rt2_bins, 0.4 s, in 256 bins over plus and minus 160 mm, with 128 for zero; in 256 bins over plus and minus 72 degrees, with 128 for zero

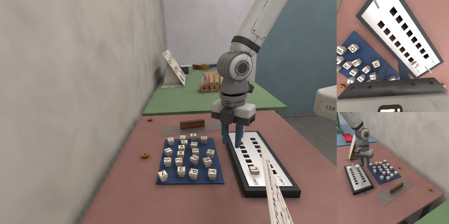R 575 -42 82, 0 0 -100, -49 87 0, 28. Base. Camera 894 394 397, -27 -89 -37, -94 32 -9

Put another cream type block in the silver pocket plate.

0 138 61 127 128 128 64 190 128 128 128
